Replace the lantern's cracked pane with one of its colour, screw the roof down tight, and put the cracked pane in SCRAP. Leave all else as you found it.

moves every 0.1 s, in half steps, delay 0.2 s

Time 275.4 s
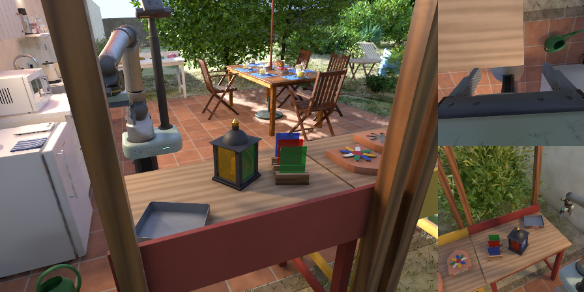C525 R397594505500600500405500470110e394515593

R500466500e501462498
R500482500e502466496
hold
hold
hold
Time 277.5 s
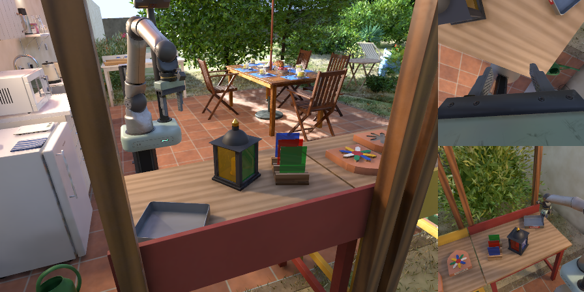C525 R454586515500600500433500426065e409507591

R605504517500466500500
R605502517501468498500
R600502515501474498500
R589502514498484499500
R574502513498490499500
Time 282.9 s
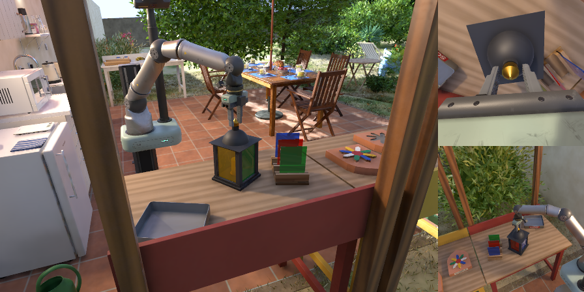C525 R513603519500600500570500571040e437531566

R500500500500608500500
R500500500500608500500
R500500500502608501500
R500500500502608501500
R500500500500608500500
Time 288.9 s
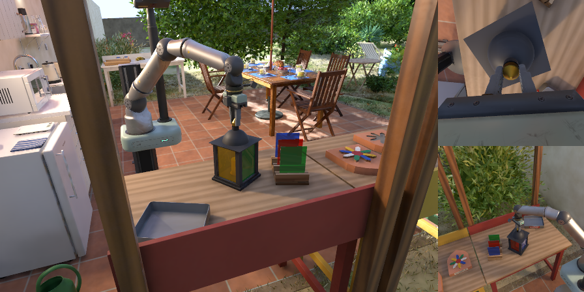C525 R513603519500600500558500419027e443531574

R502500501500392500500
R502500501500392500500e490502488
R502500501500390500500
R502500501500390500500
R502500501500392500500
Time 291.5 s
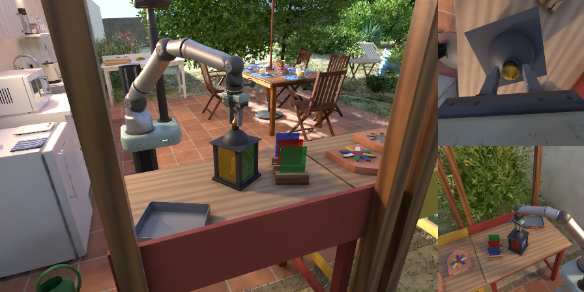C525 R513603519500600500552500415040e442531574

R499500497500608500500
R500502500500608500500
R500502500500608500500
R500500500500608500500e519506521
R500500500500608500500
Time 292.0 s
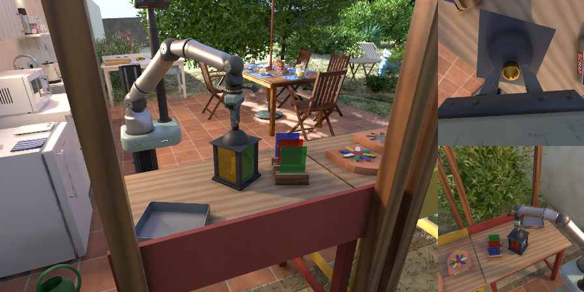C525 R513603519500600500452500412040e446532578

R501500503500608500500
R500500500500610500500
R500500500500608500500
R500500500500608500500
R500500500500608500500e518512518
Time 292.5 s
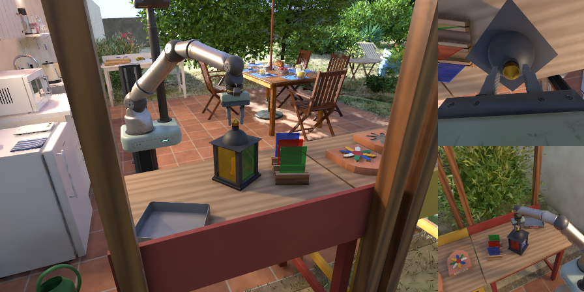C525 R513603519500600500400500498040e450534583

R500500500500608500500
R500500500500608500500
R498500499501608498500
R500502500500608500500
R500500500500608500500e519518516
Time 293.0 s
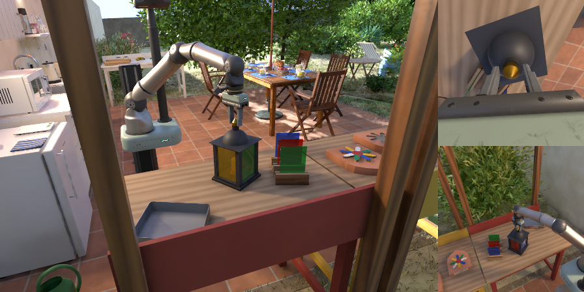C525 R513603519500600500448500585040e455537588

R500500500500608500500
R500500500500608500500
R500500500500602500500
R500500500500562500500
R500500500500520500500
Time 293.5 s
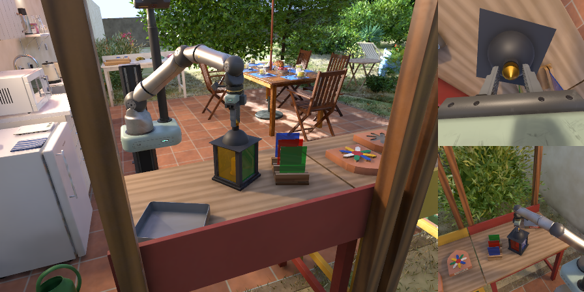C525 R513603519500600500548500588040e459541591

hold
R500500500500500500460
hold
hold
hold
hold
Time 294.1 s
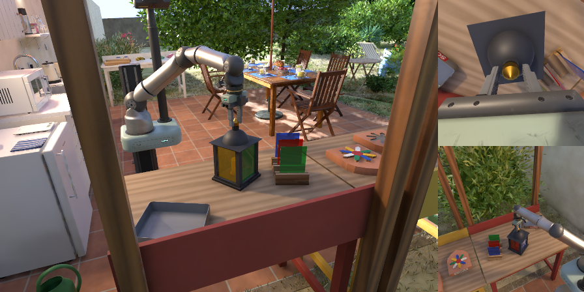C525 R513603519500600500570500571040e460542592

hold
R502500501500492500500
R500500500500454500500
R500500500500412500500
R500500500500394500500e488488492
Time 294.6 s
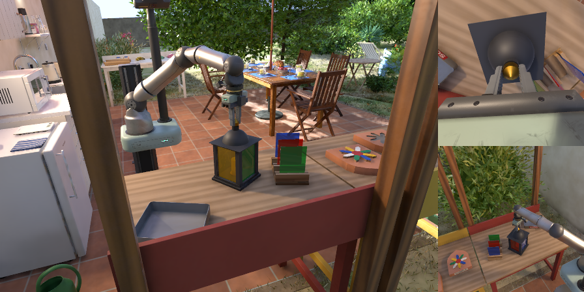C525 R513603519500600500565500576027e460542592

R500500500500392500500
R500500500500392500500
R500500500500392500500
R500500500500392500500
R500500500500392500500
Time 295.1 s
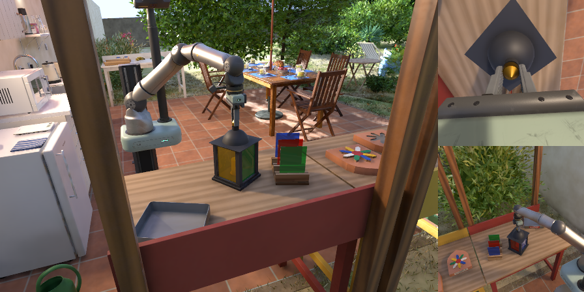C525 R513603519500600500470500595027e456538589

R500500500500392500500e488490489
R500500500500390500500
R500500500500390500500
R500500500500392500500
R503500499500392500500
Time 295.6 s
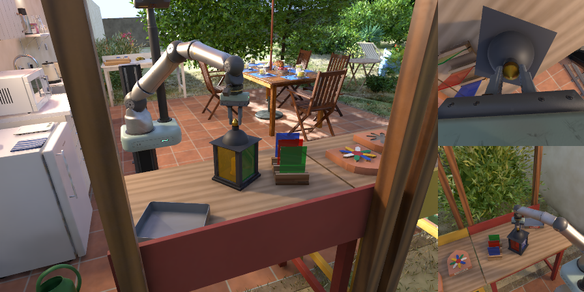C525 R513603519500600500405500532027e452534585

R503500499500392500500
R503500499500392500500e488496487
R502500501500392500500
R502500501500390500500
R502500501500390500500
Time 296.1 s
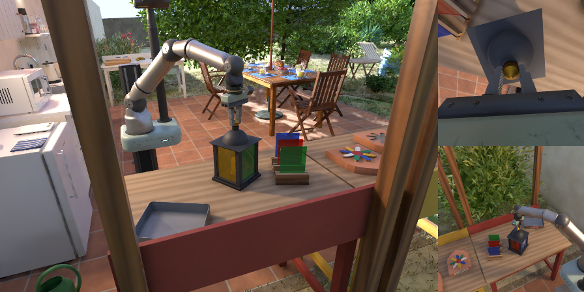C525 R513603519500600500432500426027e448532580

R503500499500392500500
R502500501500392500500
R502500501500392500500e490498488
R502500501500392500500
R502500501500392500500
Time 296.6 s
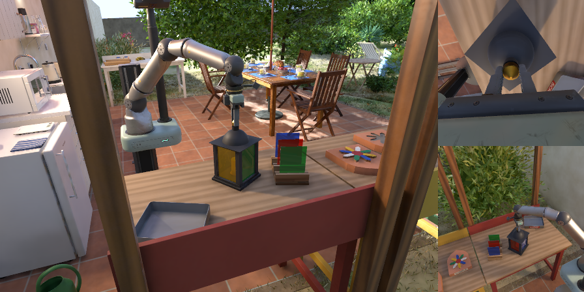C525 R513603519500600500530500405027e443531575

R502500501500392500500
R502500501500392500500
R502500501500390500500
R502500501500390500500
R502500501500392500500e491502487
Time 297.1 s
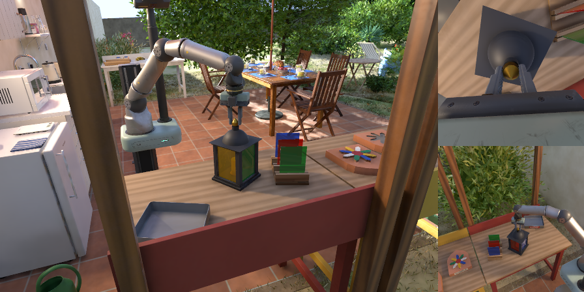C525 R513603519500600500598500478027e440531571

R502500501500392500500
R502500501500400500500
R500500500500438500500
R500500500500478500500
hold
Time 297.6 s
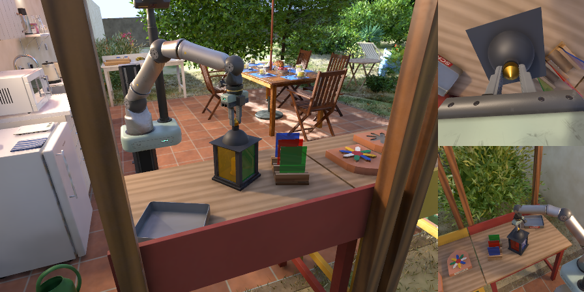C525 R513603519500600500573500568027e437531566

hold
R500500500500502500513
hold
hold
R500500500
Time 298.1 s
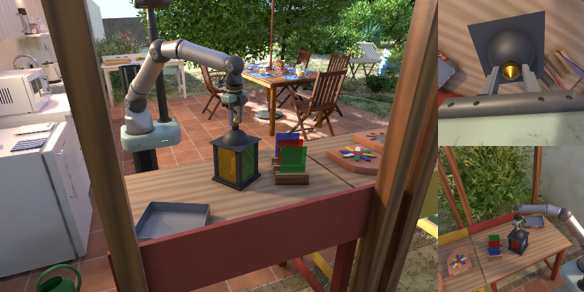C525 R513603519500600500570500571040e437531566

R500500500500508500500
R500500500500546500500
R500500500500586500500
R500500500500604500500
R500500500500608500500e516498522
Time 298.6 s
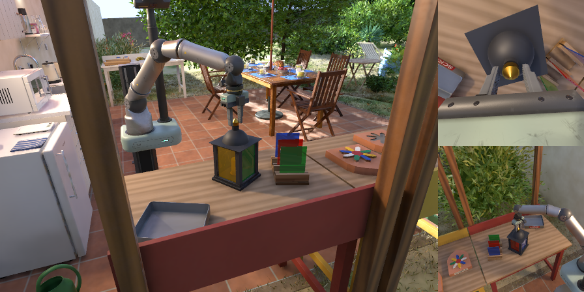C525 R513603519500600500586500551040e437531566

R500500500500608500500
R502500501500608500500
R500500500500608500500
R500500500500610500500
R500500500500610500500
